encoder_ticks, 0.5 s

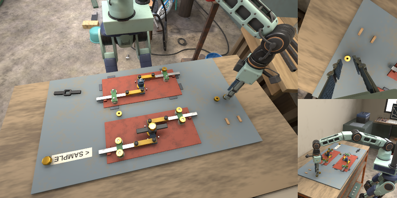R joints -40 67 -6 42 6 71 -9, 566 428 65, 0 0 -100, 71 -70 0, 42. Torso joints 322. Base. Camera 863 -27 615, -51 12 -85, 20 98 2
1588,2812,1984,2523,2113,2861,1944,42,322,0,0,2048

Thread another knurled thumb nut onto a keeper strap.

1589,2832,1987,2530,2113,2833,1944,42,322,0,0,2048
